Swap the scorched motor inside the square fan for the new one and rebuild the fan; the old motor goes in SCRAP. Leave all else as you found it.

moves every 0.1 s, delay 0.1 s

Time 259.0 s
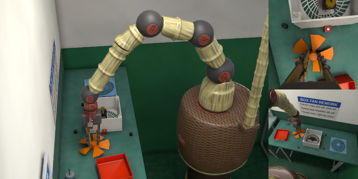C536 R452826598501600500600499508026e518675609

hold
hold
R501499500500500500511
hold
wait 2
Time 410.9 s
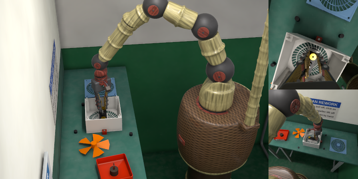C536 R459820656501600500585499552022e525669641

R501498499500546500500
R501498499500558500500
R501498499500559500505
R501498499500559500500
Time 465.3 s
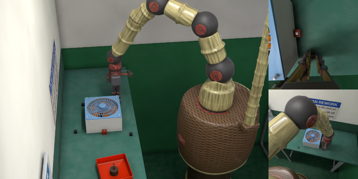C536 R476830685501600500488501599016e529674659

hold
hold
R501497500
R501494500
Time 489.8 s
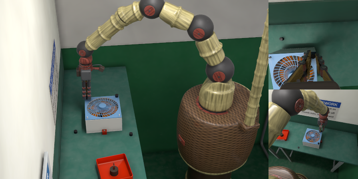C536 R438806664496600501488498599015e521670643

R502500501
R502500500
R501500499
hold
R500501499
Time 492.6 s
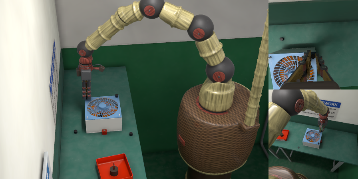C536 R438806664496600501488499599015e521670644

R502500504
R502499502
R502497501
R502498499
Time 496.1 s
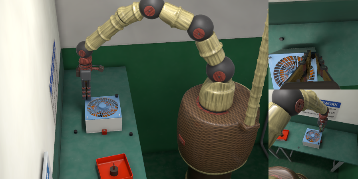C536 R438806664497600502488498599015e521671643

R502500496
R502500495
R503500494
R503499495
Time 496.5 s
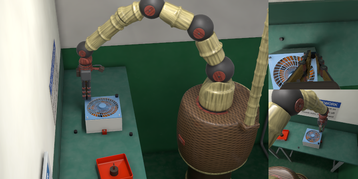C536 R438806664496600503488497599015e521670642

R504498496
R504497498
R503498499
R503499499
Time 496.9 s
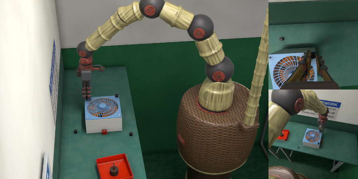C536 R438806664496600502488497599015e522670642

R503501499
R503502499
R503503498
R503503499
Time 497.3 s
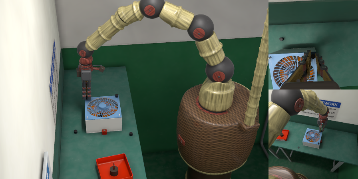C536 R438806664496600502488498599015e521670643

R502502499
hold
hold
R502502500
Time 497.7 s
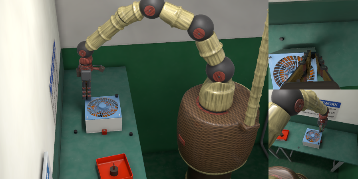C536 R438806664496600502488498599015e521670643

R502501499
R502501498
R502501497
R501500497
R501500497
R501501496
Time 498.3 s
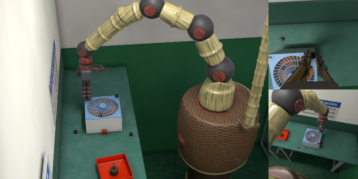C536 R438806664496600502488498599015e521670643

R500500495
R499500494
R499500495
R499500497
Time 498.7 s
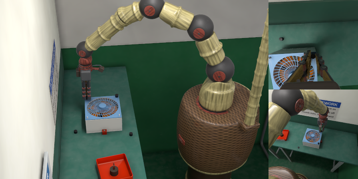C536 R438806664497600503488497599015e521671642

R500500498
R501500500
R502500501
R502500502
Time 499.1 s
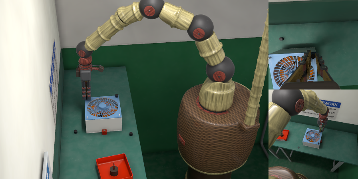C536 R438806664497600502488498599015e521671643

R503500502
hold
hold
hold
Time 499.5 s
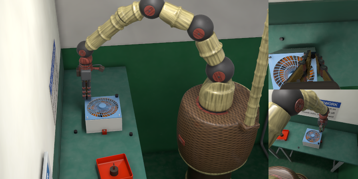C536 R438806664496600501488498599015e521670643

hold
R503505501
R504510501
R504513501
R504517501
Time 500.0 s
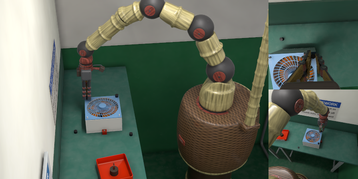C536 R438806664495600501488498599015e521671643

R504519501
R505521501
R505522501
R505521501
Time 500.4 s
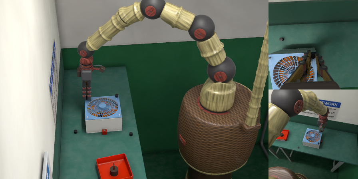C536 R438807664494600502488498599015e520671643

R505517501
R505513501
R504506501
R503500502
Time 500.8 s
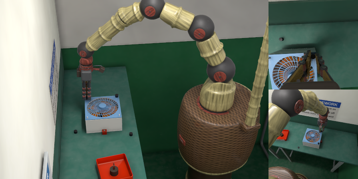C536 R438807664495600502488498599015e521671643

R503497502
R503496502
hold
R503495501
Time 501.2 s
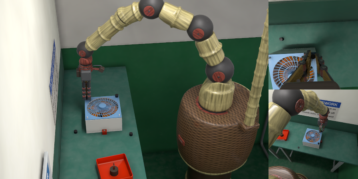C536 R438807664496600501488498599015e521671643

hold
hold
R503497501
R502498501500500500511
hold
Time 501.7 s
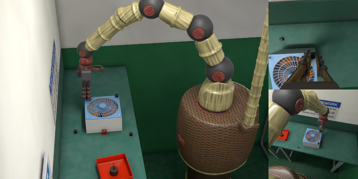C536 R438807664496600501488498599015e521670643

hold
R502498501501500499500
hold
hold
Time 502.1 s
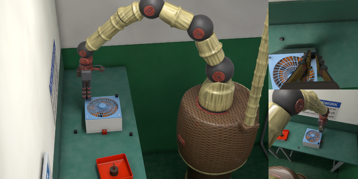C536 R438807664496600501488498599019e521671643

hold
hold
hold
hold
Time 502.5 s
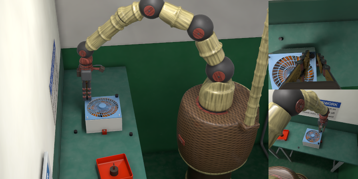C536 R438807664496600501488498599026e521671643

hold
R502495499
R502492499500500500503
R502485499
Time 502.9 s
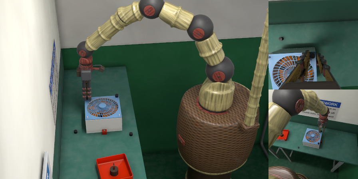C536 R438806664496600501488498599026e522670643

R502480498
R500481495
R499487489
R496493478
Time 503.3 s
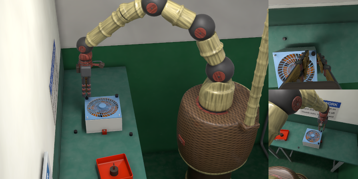C536 R438799662496600501488498599029e524667642

R492496468
R488499457
R486499449
R485500445
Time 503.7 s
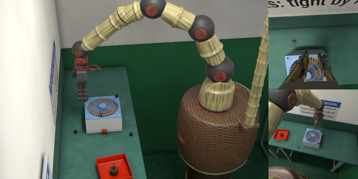C536 R433799646496600502488498599029e521668634

R486502446
R488509453
R489516463
R493526476
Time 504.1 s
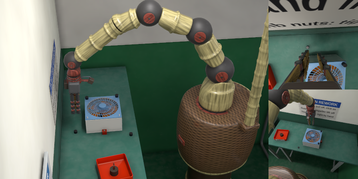C536 R427803627497600502488497599029e516672624

R495533486
R498536494
R499535498
R500528500
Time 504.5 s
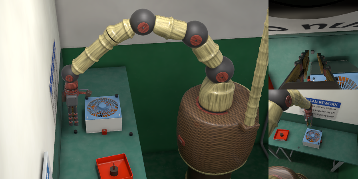C536 R425818623497600502488498599029e510681623

R502521500
R501511500
R501504500
R501500500
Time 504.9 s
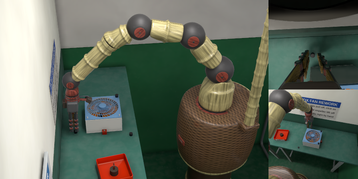C536 R425824623496600502488498599029e508685623

hold
hold
hold
R503500499499499498500
R504503499499499497500
